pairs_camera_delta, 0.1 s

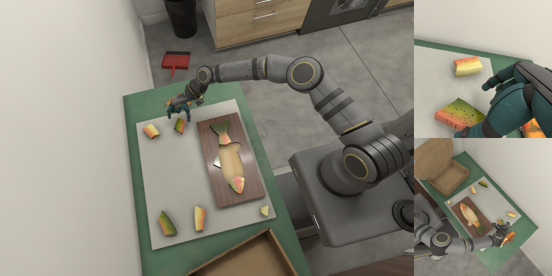R -112 -80 889, -5 78 63, -98 -17 13, 45, tips 13 0 105, 13 78 106, 6 36 62. Base. Camera 838, -7 -39 -92

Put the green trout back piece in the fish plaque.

position x=+0 y=+5 z=+4 grip=-1 thumb thumb_x=+0 thumb_y=+1 thumb_z=+0 index index_x=+0 index_y=-2 index_z=+0 middle middle_x=+0 middle_y=+0 middle_z=-1 | base forward=+0 left=+0 turn_left=+0.0
